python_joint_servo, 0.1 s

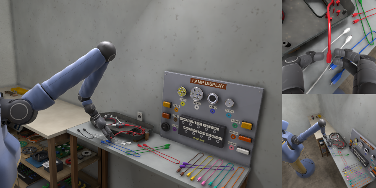R joints -22 129 -16 131 -68 -14 -49, 386 -737 20, -14 -57 -81, -98 -6 21, 23, tips 0 -24 158, 15 22 160, -15 22 160. Torso joints 594. Base. Camera -1273 -596 832, 94 -19 -28, -19 -98 4
arm.servo_j([-0.376, 2.250, -0.284, 2.289, -1.184, -0.242, -0.856])
arm.gripper.move(0.023)
arm.move_thumb(0.000, -0.024, 0.158)
arm.move_index(0.015, 0.022, 0.160)
arm.move_middle(-0.015, 0.022, 0.160)
torso.move(0.594)
base.move(0.000, 0.000, 0.000)

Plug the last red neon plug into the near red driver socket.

arm.gripper.move(0.014)
arm.move_thumb(0.000, -0.019, 0.158)
arm.move_index(0.015, 0.017, 0.160)
arm.move_middle(-0.015, 0.017, 0.160)
